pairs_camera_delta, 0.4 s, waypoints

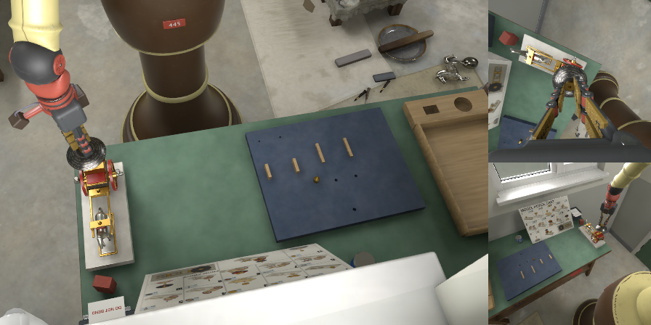R -352 -39 1035, -3 47 88, -63 -69 35, 19. Camera 1126, 4 -48 -88

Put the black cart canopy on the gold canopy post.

position x=+0 y=+5 z=+9 rotation rx=-0.3 ry=-0.4 rz=-0.1 grip=-11
